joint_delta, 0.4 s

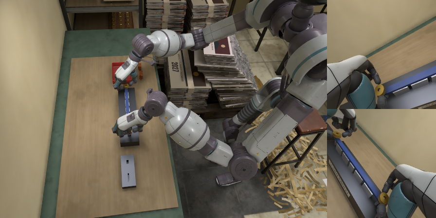R joints 50 28 -31 99 36 -78 9, 762 -140 85, 0 -1 -100, 91 41 0, 17, tips 23 32 133, 26 83 134, 9 54 86. L joints 49 22 -29 100 15 -88 37, 770 150 87, 0 -1 -100, -99 -12 0, 19, tips 24 -30 133, 26 -85 135, 9 -54 88. Torso joints 532. Camera 774 794 1126, -14 -59 -80, -99 16 6

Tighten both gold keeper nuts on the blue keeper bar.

R550523482409758527146492t501504499i500496500m500500506 L509419499470299340729494t501495499i501507499m500499505
